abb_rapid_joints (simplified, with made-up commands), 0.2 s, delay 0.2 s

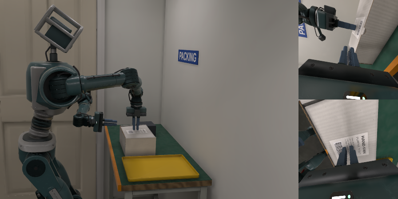R joints 99 4 -115 78 -75 68 -13, 474 25 125, 0 0 -100, 99 -13 0, 10. L joints 48 39 -114 132 -52 -98 10, 367 96 141, 99 -13 -9, -9 1 -100, 8. Torso joints 426. Base. Camera -26 -1606 594, 33 93 -17, 94 -33 3
T_ROB_R: MoveAbsJ [98.7,3.8,-115.1,78.1,-75.4,68.2,-13.1], v10, fine, tool0;
T_ROB_R: g_MoveTo 10.0;
T_ROB_L: MoveAbsJ [48.3,38.6,-114.2,131.8,-52.3,-97.7,10.1], v10, fine, tool0;
T_ROB_L: g_MoveTo 8.0;
Set_torso [425.6];
Set_base [0.0,0.0,0.0];

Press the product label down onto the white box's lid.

T_ROB_R: MoveAbsJ [98.5,4.0,-116.2,84.1,-77.6,65.8,-7.2], v150, fine, tool0;
T_ROB_L: MoveAbsJ [48.3,38.6,-114.2,131.8,-52.2,-97.6,10.1], v10, fine, tool0;
T_ROB_L: g_MoveTo 9.0;
Set_base [-0.1,0.0,0.0];
